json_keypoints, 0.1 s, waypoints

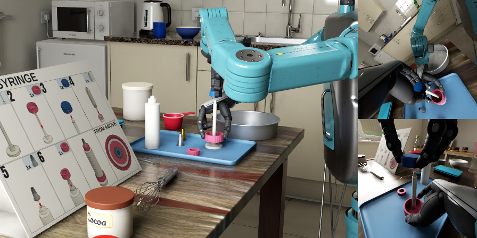R 469 37 39, -9 60 -79, 99 17 1, 29, tips 16 16 124, 16 75 125, 6 45 63. L 461 48 165, 0 0 -100, -8 100 0, 26, tips 15 -27 124, 21 -67 125, 4 -69 125. Base. Camera 332 1497 429, 16 -96 -23, -99 -16 1
{"right": {"points": [480.3, -34.8, 134.4, 444.6, 33.3, 39.0, 493.4, 41.5, 39.4], "thumb": [15.8, 15.6, 124.3], "index": [16.1, 75.2, 125.2], "middle": [6.1, 44.9, 63.1]}, "left": {"points": [460.9, 48.0, 284.7, 459.5, 70.7, 164.7, 463.3, 25.1, 164.7], "thumb": [14.9, -27.2, 123.7], "index": [20.8, -67.2, 124.9], "middle": [3.9, -68.8, 124.7]}, "base": [0.0, 0.0, 0.000]}

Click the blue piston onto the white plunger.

{"right": {"points": [480.2, -33.1, 133.2, 451.4, 34.9, 37.0, 485.8, 40.7, 37.1], "thumb": [15.8, 42.6, 118.3], "index": [17.9, 49.3, 118.1]}, "left": {"points": [462.8, 43.1, 278.9, 462.3, 58.2, 158.8, 465.0, 26.9, 158.9], "thumb": [15.9, -43.2, 119.7], "index": [20.8, -56.2, 121.9], "middle": [3.9, -62.8, 122.7]}, "base": [-0.7, -0.2, 0.000]}
